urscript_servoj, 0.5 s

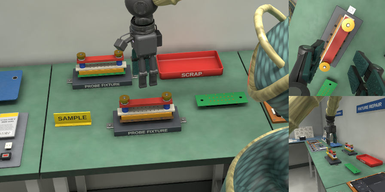R joints 143 26 42 108 -48 -65 160, 682 -99 179, 0 0 -100, 95 -32 0, 55. Torso joints 479. Camera -243 524 963, 66 -44 -61, -57 -82 -3
servoj([2.4878, 0.4610, 0.7396, 1.8779, -0.8312, -1.1415, 2.7928])
rq_move(129)
set_torso([0.479])

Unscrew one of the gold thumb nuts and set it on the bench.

servoj([2.5459, 0.2355, 0.5942, 1.7935, -0.5920, -1.0127, 3.0155])
rq_move(136)
